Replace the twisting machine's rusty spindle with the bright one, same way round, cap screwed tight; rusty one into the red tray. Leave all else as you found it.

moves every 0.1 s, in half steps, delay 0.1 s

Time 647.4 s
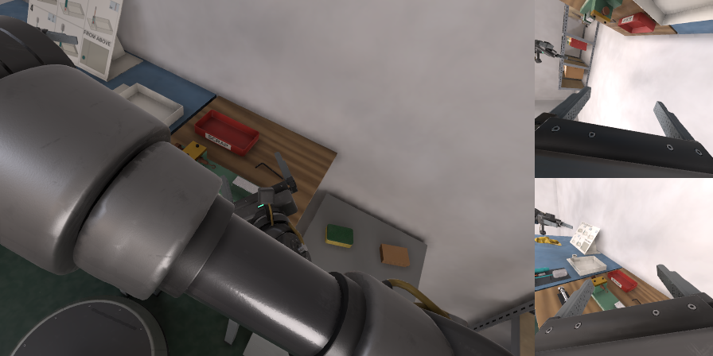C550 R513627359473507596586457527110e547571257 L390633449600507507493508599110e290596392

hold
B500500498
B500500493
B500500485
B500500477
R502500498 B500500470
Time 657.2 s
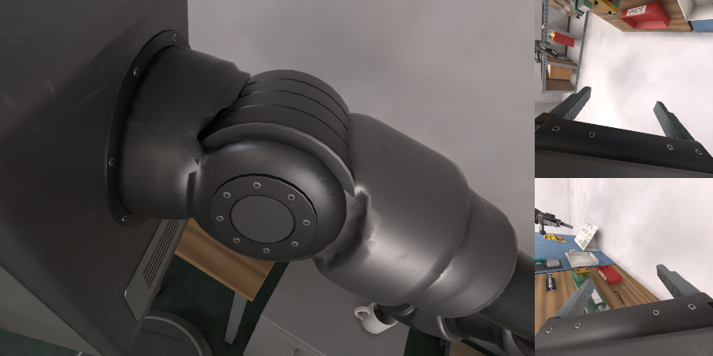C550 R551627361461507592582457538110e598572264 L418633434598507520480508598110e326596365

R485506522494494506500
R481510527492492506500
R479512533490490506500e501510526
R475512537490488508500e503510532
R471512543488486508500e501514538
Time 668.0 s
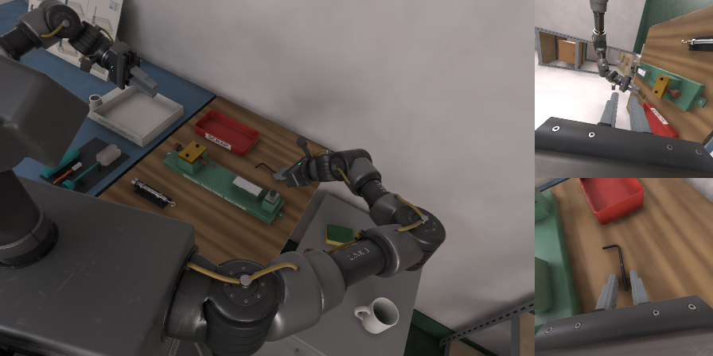C550 R541698416450574544566500575022e594632327 L449640427585526454477597512020e356626403

hold
R500506500500500500478
hold
hold
hold
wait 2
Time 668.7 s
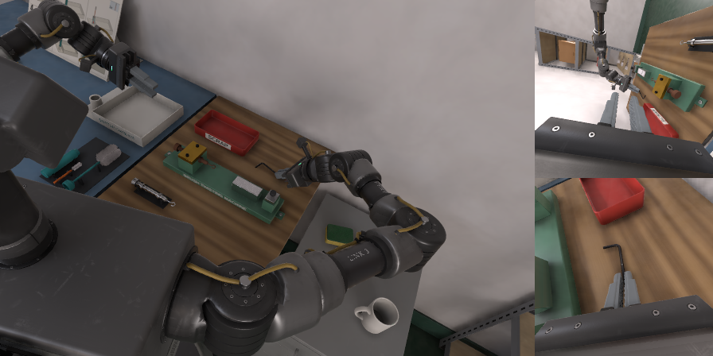C550 R541698416450574545566500575005e594632327 L449640427585526454477597512020e356626403

hold
hold
R500498500 L510504498
R500488500 L520506493
R498470500 L536512483
R494448500 L547514473
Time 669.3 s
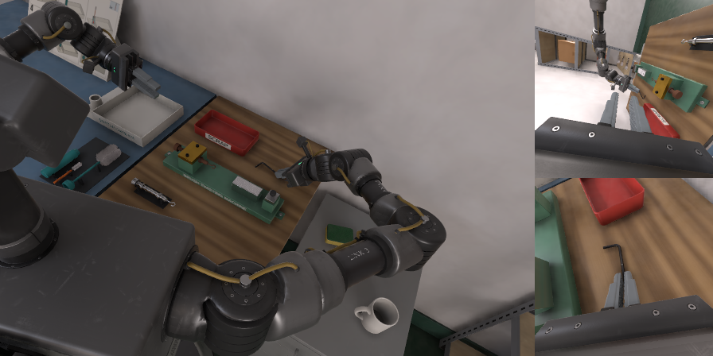C550 R541696416450574544566500575005e594631327 L452641426585526454477597512020e357628403

R480424499502498502500 L555516470
R462406497502494504500 L553516471500500498500
R434388494504492506500 L545514477
R412380492506490510500 L530510485
R392382489508488512500 L514504490
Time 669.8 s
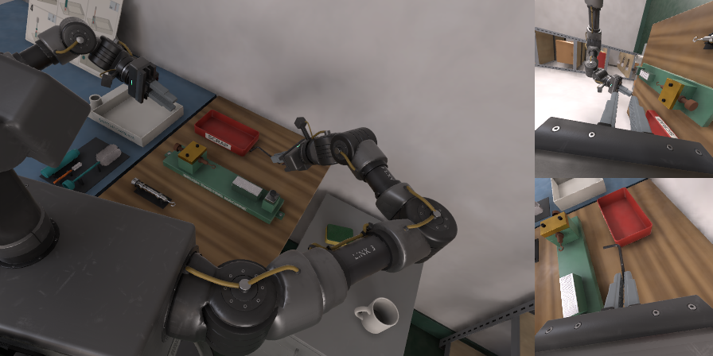C550 R531674415445571544563500577005e595623328 L463645420585526454477597512020e362635403

R384390487508486512500e485460532
R380408487508486512500e481470539
R380424489508486514500e477478541
R382446487508486514500e471500543
R386462487510486514500e471506543
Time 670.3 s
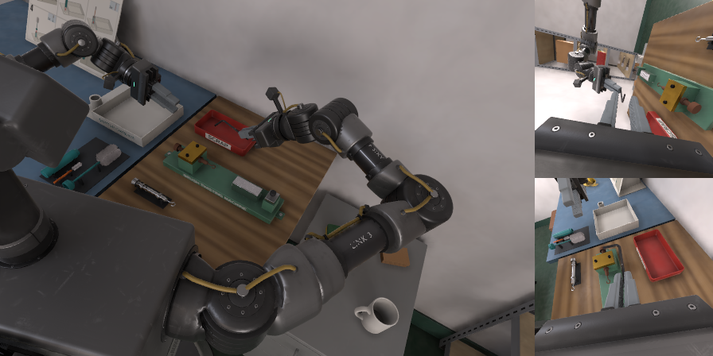C550 R503653413434562542554501584005e590617337 L464645419585525454478597512020e362635403

R394480487510488512500
R408488489508490510500 L500500500
R432498492504494508500
R456498497504496506500
R480500497
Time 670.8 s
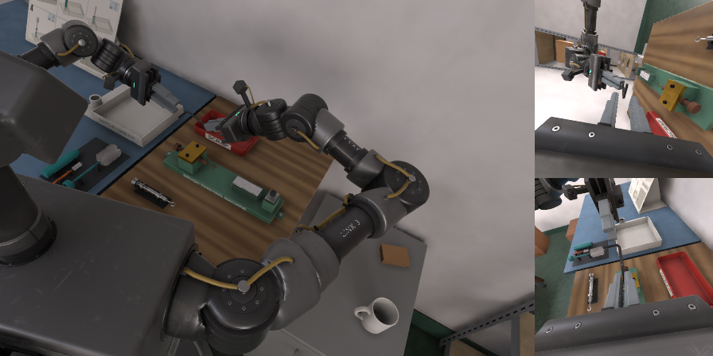C550 R483650411427555540548501588005e583620345 L464645419585525454478597512020e362635403

hold
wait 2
R500500500
L504502498
L508504496
L518508491500502500500
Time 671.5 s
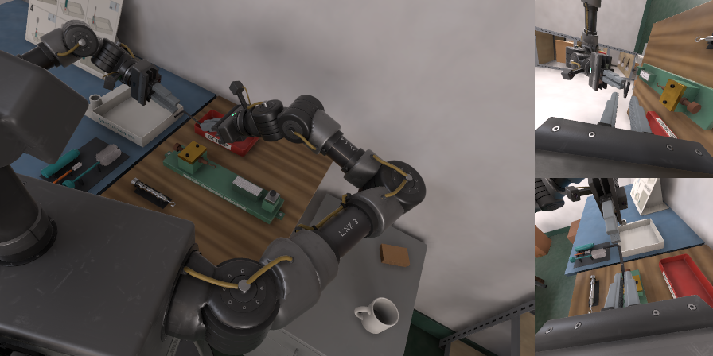C550 R483650411426554540548500588005e583620346 L464645419585525454478597512020e362635403

L528512485
L537514481500502502500
L541516479500502502500
L539514479
L537512479
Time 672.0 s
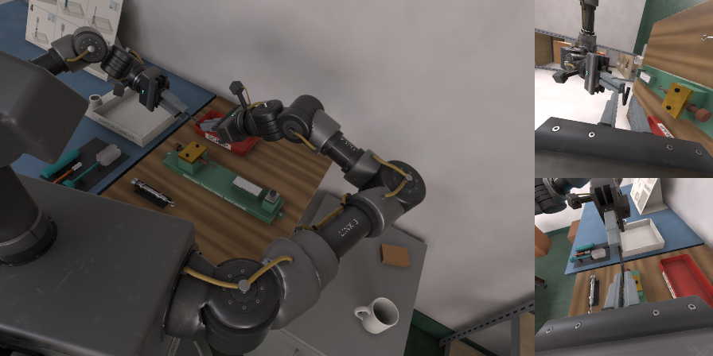C550 R483650411426554540548500588005e583620346 L472648415584526453477597512020e368638403

L528508483
L520506489
L512504494
hold
hold
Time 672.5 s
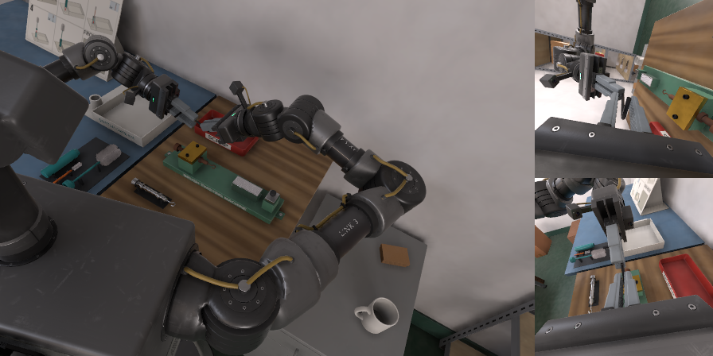C550 R483650411426554540548500588005e583620346 L477650412584526453477597512020e371640403

hold
L498500498500500500480
hold
hold
hold
hold
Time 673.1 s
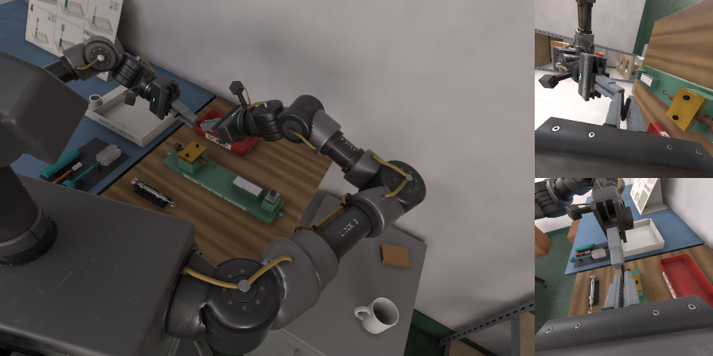C550 R483650411426554540548500588005e583620346 L477650412584526453477597512005e370640403

hold
L500500500
hold
hold
R500500500500500500517
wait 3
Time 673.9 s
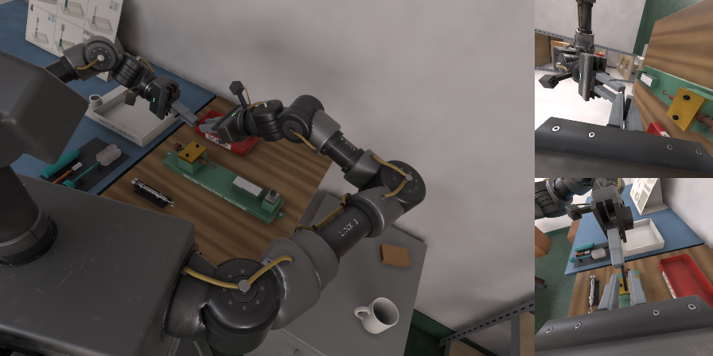C550 R483650411426554540548500588022e583620346 L477650412584526453477597512005e370640403

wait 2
R502498498
R508494494
R518486491 L500500500506502500500
R528480485 L500502498516506500500
R539484479500500498540 L498504496534512503500
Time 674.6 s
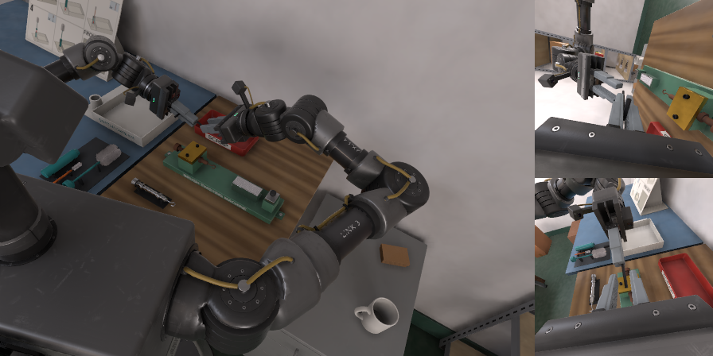C550 R486648409426554540548500588022e585619343 L477650412583528452477596517005e371639403

R549500471498500496540 L498510494556520506500
R557530468496498494540 L496512494578532506500
R559564466494498492540 L494516494592544509500
R557588468494498490540 L492518496598556511500
R551592469494500488531 L490518498598564515500
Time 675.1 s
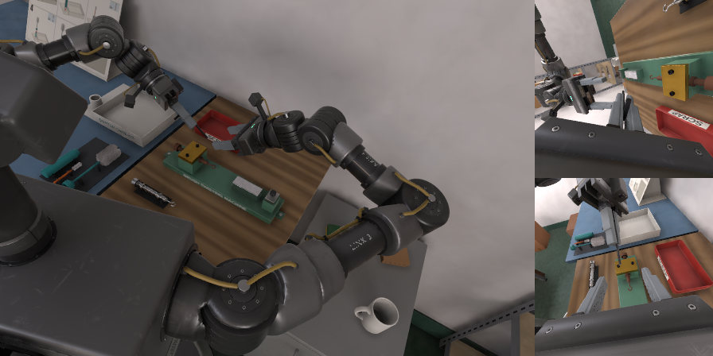C550 R498657402429559538547500588076e592621333 L476653411568560458487566574005e375619407

R539580477494500490500 L488516498592572519500
R526558483496500492500 L488514498585578522500
R514534490498500496500 L488512498577584524500
R508514494 L488512498571590528500e591380467
L486510498563592532500
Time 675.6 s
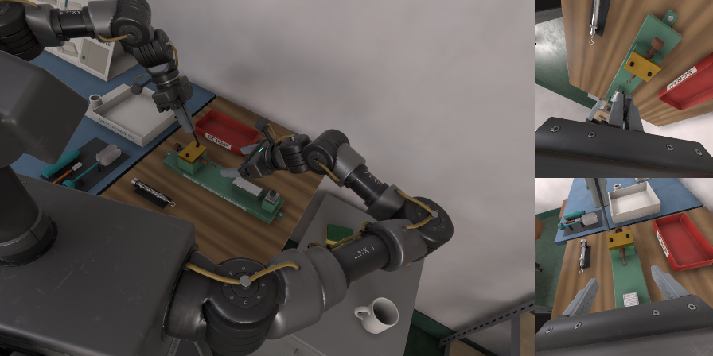C550 R504669398432564536547500588092e594626328 L473657410534591478540508591005e392591403

L486510498553590536500
L488514500541580535500e598424447
L490518502529564531500e583442452
L492522502517542521500
L496526500510524510500
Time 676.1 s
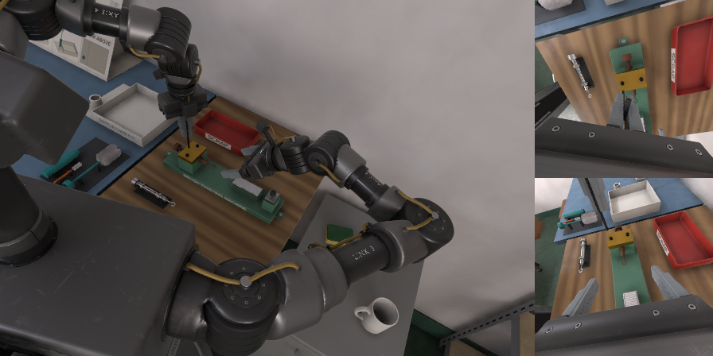C550 R505669398432564536547500588092e594626328 L471661410502600498585500553005e412575393

L498526500
R498500502 L498520500
L500510500500500500500
hold
hold
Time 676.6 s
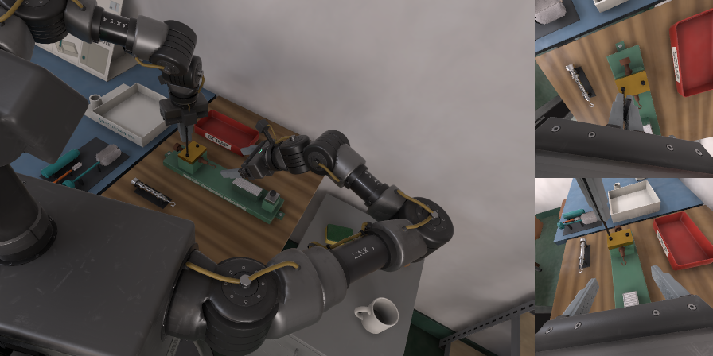C550 R504669398432564536547500588092e594626328 L471665411500600500587500549005e413576393

hold
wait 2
L500506498500502500500
L500512498500506500500
L498514500
L498512500500500500500
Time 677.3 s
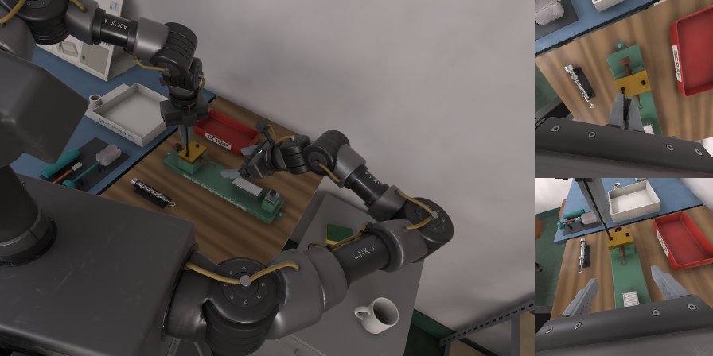C550 R504669398432564536547500588092e594626328 L471666410500600500588500547005e413577393

L498508500500486500500
L498508498500470500500
L498506498500448500500
L498504496500428500500
L498502496500402500500e496506504
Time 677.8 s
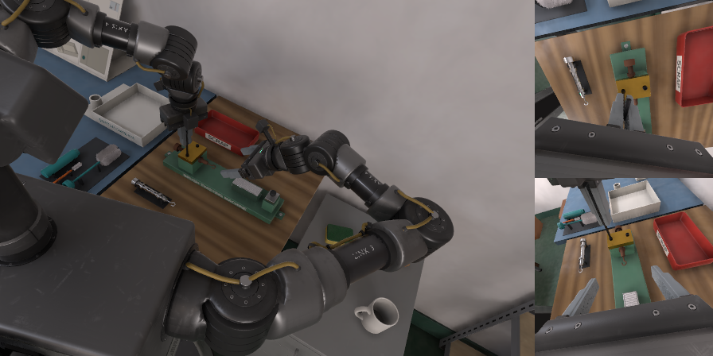C550 R504669398432564536547500588092e594626328 L470668410500600500570500571005e413580395

L498502494500382500500e496502502
L498502492500370500500e496498500
L500502492500368500500e498500500
L500500492498366500500e498504502
L502500494498366500500e498500500
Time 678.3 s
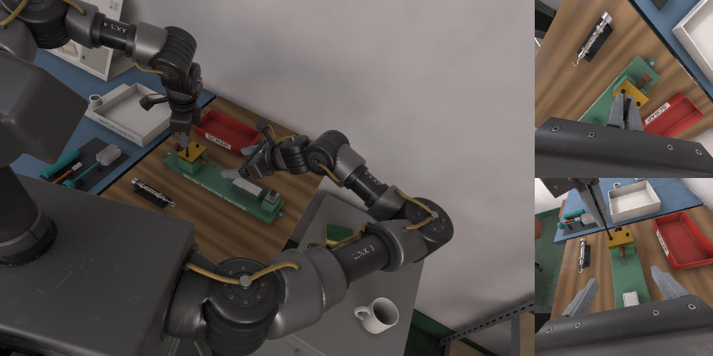C550 R504669398432564536547500588092e594626328 L470668409499600500476500597005e412580395

L504500494500366500500e500504502
L504500494500364500500e502498498
L506500496500366500500e502502500
L506500496500368500500e502498498
L506500498500366500500e504500498
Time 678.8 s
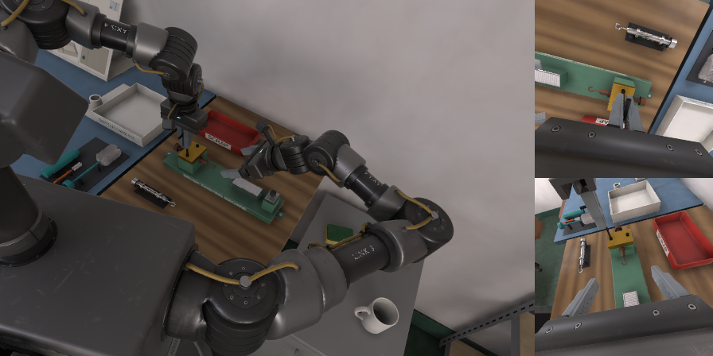C550 R504669398432564536547500588092e594626328 L471668408500600499403500524005e413580395

L506500500500366500500e506500498
L506500502500366500500e506500498
L506500502500366500500e506504500
L506500504500366500500e504500498
L504500504500366500500
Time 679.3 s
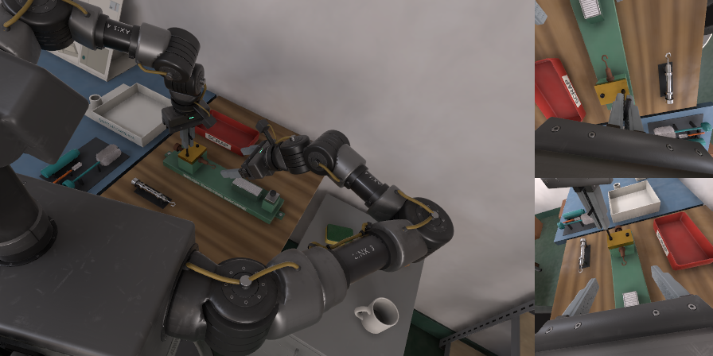C550 R504669398432564536547500588092e594626328 L472668408500600500434500425005e414580394

L502500506500368500500e502502500
L502500506500368500500e500502500
L500500506500368500500e500496498
L498500506500366500500e500496498
L498500506500366500500
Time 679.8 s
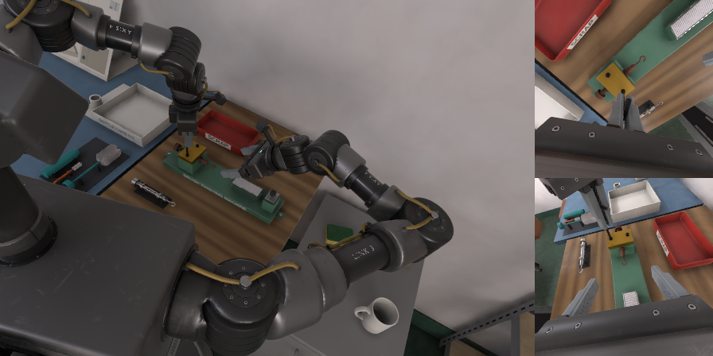C550 R504669398432564536547500588092e594626328 L473668410500600500536500407005e415581394

L496500504500370500500e496514508
L496500504500390500500
L496498502500420498500e494498502
L498494500500462498500
L500490498500502500500
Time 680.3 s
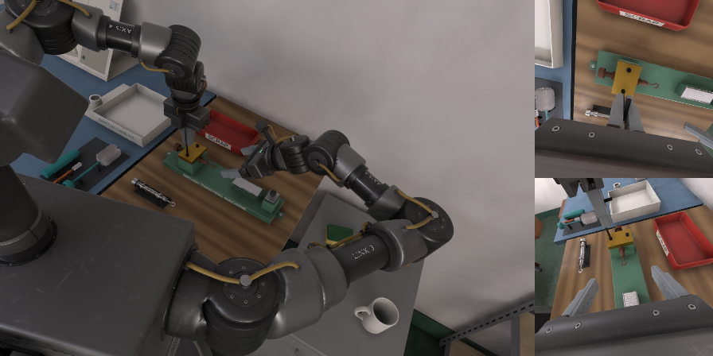C550 R504670398432564536547500588092e594626328 L472668411500600501591500458005e414582395

L502488498500548500500e506478488
L504492496500584500500e508472484
L504498496500610500500e506478488
L502500494500624500500
L500500494500628500500
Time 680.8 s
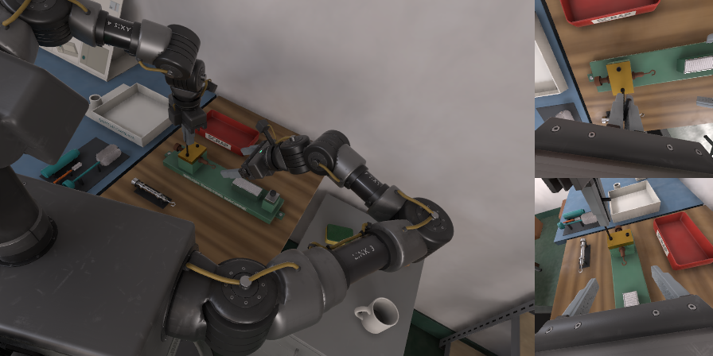C550 R504669398432564536547500588092e594626328 L473666410501600500546500411005e415577393

L500500494500630500500
L500498494500632500500e511470478
L498500494500634500500
L496498494500634500500
L496500494500632500500e509470478
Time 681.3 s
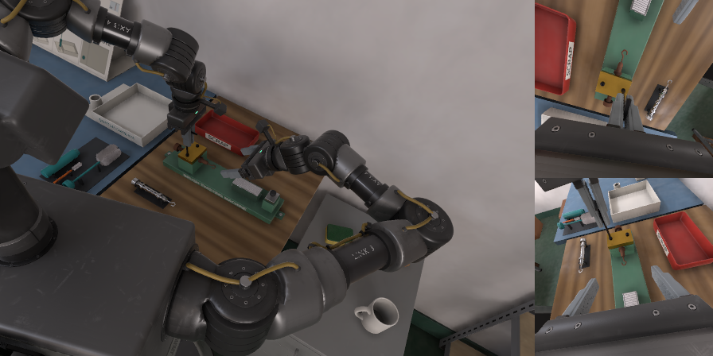C550 R504669398432564536547500588092e594626328 L473666408500600499444500417005e417571388

L494500496500632500500e504476484
L494500496500632500500e500486492
L494498498500632498500e494494498
L494498500500632498500e494496500
L492500502500634500500e496496498
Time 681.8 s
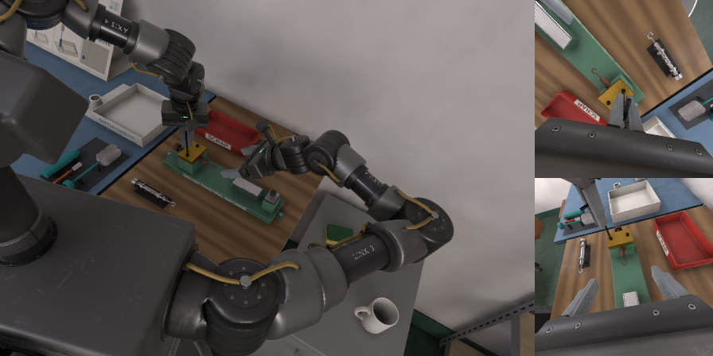C550 R504670398432564536547500588092e594626328 L471666408500600499400500509005e417567386

L492500502500634500500e498498500
L494500504500630500500e498502502
L496498506500632500500e496500502
L496500506500632500500e498500502
L498500506500634500500e498502502
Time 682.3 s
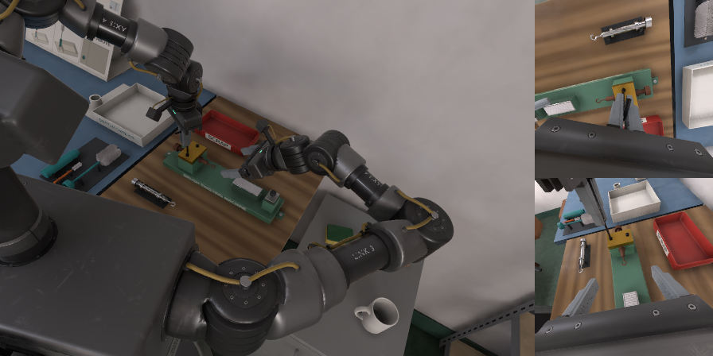C550 R504669398432564536547500588092e594626328 L470666409499600500461500592005e417567386

L500500506500632500500e500502502
L500500506500632500500e500504502
L502500506500634500500e500502502
L502500506500630500500e500506504
L504498504500610500500
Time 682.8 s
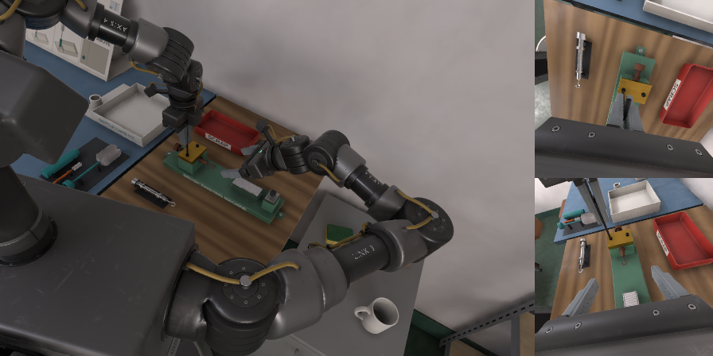C550 R504669398432564536547500588092e594626328 L470666410499600500563500578005e417568387

L502500502500586500500
L502500500500550500500
hold
L500500500500504500500
hold
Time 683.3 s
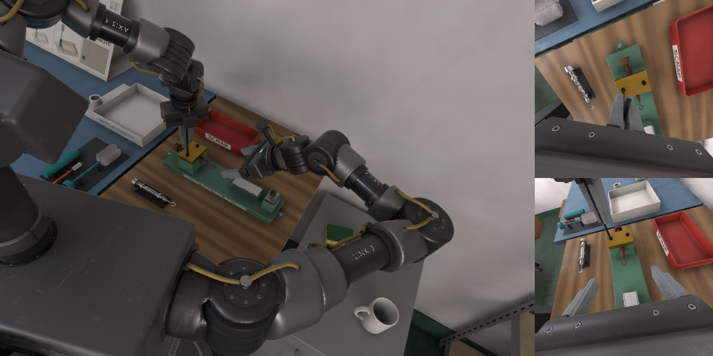C550 R504669398432564536547500588092e594626328 L471666410500600501588500547005e418567386

hold
L500502500
L498504500500498498500
L498506502498486498500
L496508500498472500500
L498506498500450500500
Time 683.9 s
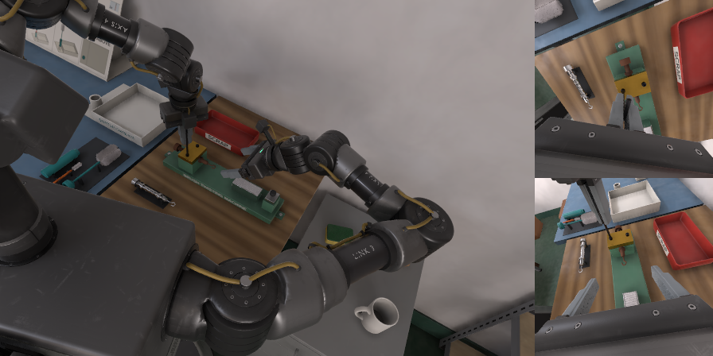C550 R504669398432564536547500588092e594626328 L470667411500600500584500554005e417568387

L498502498500428500500
L496500496500402500500
L496500496500382500500
L498500494500370500500
L498500494500368500500
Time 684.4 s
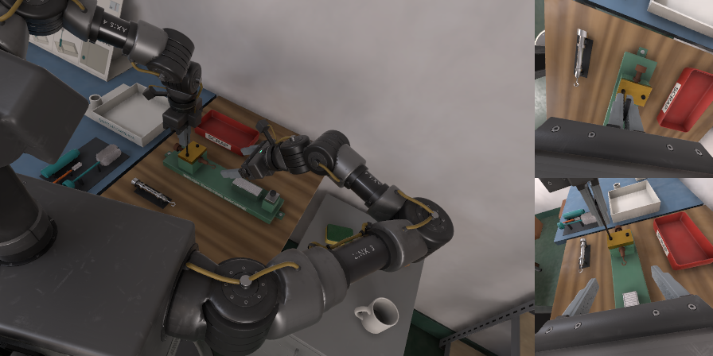C550 R504669398432564536547500588092e594626328 L470668409500600500521500598005e414573391

L500500494500366500500
L502500494500368500500
L504500496500368500500
L504500496500368500500e496522510
L504500498500366500500e498510504
